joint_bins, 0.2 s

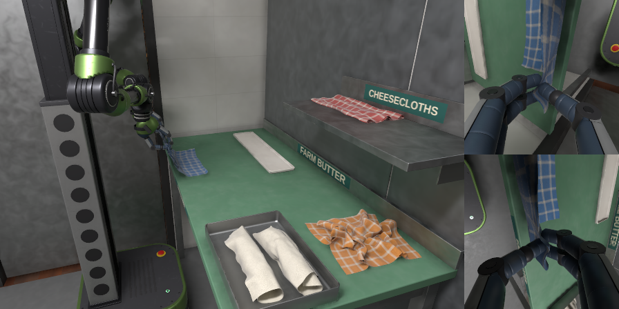R joints -68 -33 118 3 -86 67, 217 -70 935, 59 0 -81, 81 0 59, 0, tips 0 -3 141, 12 8 145, -12 8 145. L joints -47 -46 123 3 -79 46, 209 163 935, 59 0 -81, -81 0 -59, 0, tips 0 4 145, 12 -8 147, -12 -8 147. Torso joints 818. Base. Camera 103 -1269 1393, 28 88 -39, 95 -31 -1

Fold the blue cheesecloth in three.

129 128 130 129 126 127 0 128 128 128 128 128 128 128 128 128 128 128 130 128 126 128 0 128 127 128 128 129 128 128 129 128 128 128 128 128
